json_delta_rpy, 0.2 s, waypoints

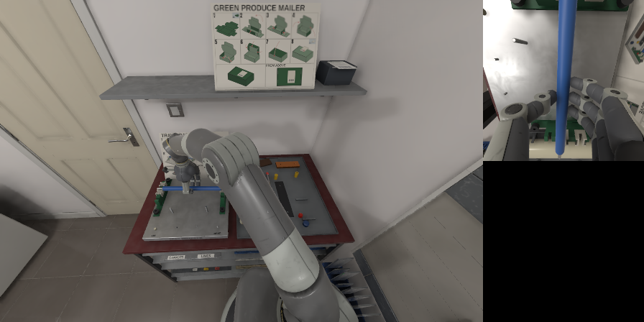R 510 479 128, 0 -1 -100, 100 10 0, 19, tips 0 -23 175, 30 19 177, 0 19 178, -30 19 177. Base. Camera 22 165 816, 72 7 -69, 10 -99 0

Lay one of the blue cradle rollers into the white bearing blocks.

{"arm": {"position": {"x": 0.2, "y": 9.4, "z": -11.3}, "rotation": {"roll": 0.5, "pitch": 0.0, "yaw": 2.0}, "grip": 0.03, "thumb": {"thumb_x": 0.0, "thumb_y": 17.5, "thumb_z": -7.0}, "index": {"index_x": 0.0, "index_y": -8.1, "index_z": -2.8}, "middle": {"middle_x": 0.0, "middle_y": -9.0, "middle_z": -3.0}, "ring": {"ring_x": 0.0, "ring_y": -7.3, "ring_z": -2.5}}}
